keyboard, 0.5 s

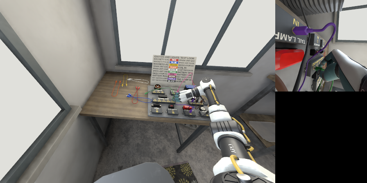R 307 531 512, -47 68 56, -80 -5 -60, 0, tips 14 37 124, 16 58 126, 7 45 63, -11 43 56, -22 42 51. Base. Camera 594, 1 67 74, 100 -2 0

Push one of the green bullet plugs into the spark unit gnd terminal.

> d1 f4 thumb 1 1 -1 index 1 -1 -2
